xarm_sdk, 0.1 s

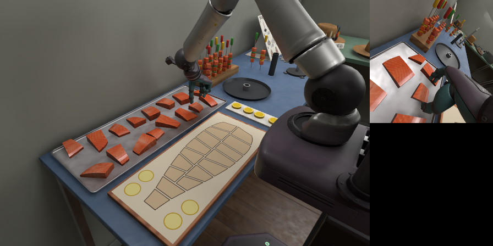R 552 -174 65, 0 0 -100, 1 -100 0, 63, tips 15 8 125, 24 85 126, 6 86 125, -10 40 66, -21 39 60. Base. Camera 21 580 571, 51 -64 -57, -77 -63 2
arm.set_servo_cartesian([551.6, -173.7, 64.9, -179.8, -0.1, 0.8])
arm.set_gripper_position(554)
arm.move_thumb(15.2, 8.0, 124.6)
arm.move_index(23.9, 85.3, 125.7)
arm.move_middle(6.0, 85.9, 125.4)
arm.move_ring(-9.8, 40.0, 66.1)
arm.move_little(-21.2, 38.8, 59.6)
base.move(0.0, 0.0, 0.0)

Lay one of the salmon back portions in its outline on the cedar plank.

arm.set_servo_cartesian([551.2, -174.8, 50.3, -179.8, -0.2, 0.7])
arm.set_gripper_position(547)
arm.move_thumb(15.2, 8.1, 124.8)
arm.move_index(23.9, 85.3, 124.7)
arm.move_middle(6.1, 85.1, 125.4)
arm.move_ring(-9.9, 40.8, 66.5)
arm.move_little(-21.0, 38.7, 59.7)
base.move(-0.1, -0.1, 0.0)
